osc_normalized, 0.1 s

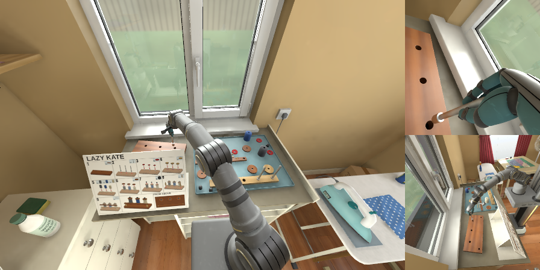R 620 301 155, 0 0 -100, 88 48 0, 2, tips 14 32 105, 18 50 105, 3 43 104. Base. Camera 22 154 716, 72 -5 -69, -6 -100 0

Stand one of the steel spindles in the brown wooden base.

[0.000, -0.003, -0.007, 0.000, 0.000, 0.000, 1.00, 0.000, 0.000, 0.000, 0.000, 0.000, 0.000, 0.000, 0.000, 0.000, 0.000, 0.000, 0.000]
